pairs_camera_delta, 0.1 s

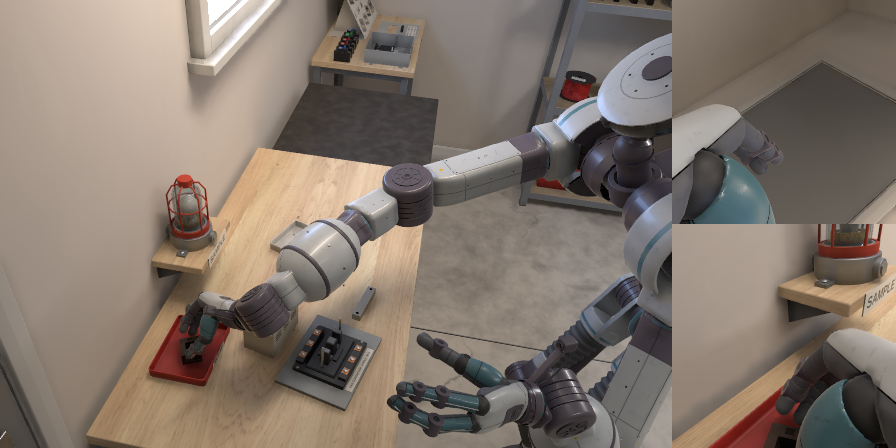R -324 255 1306, -59 73 35, -30 -60 74, 51, tips 22 22 153, 30 93 155, 6 93 154. L 115 202 831, -89 -42 18, 33 -32 89, 119, tips 21 13 152, 30 -130 154, 6 -130 154. Camera 1952, 5 -79 -61

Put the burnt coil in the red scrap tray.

R: position x=+11 y=-41 z=-21 rotation rx=+0.0 ry=+0.7 rz=+0.2 grip=+11 thumb thumb_x=+0 thumb_y=-5 thumb_z=+0 index index_x=+0 index_y=+6 index_z=+0 middle middle_x=+0 middle_y=+5 middle_z=+0 | L: position x=+1 y=+0 z=+0
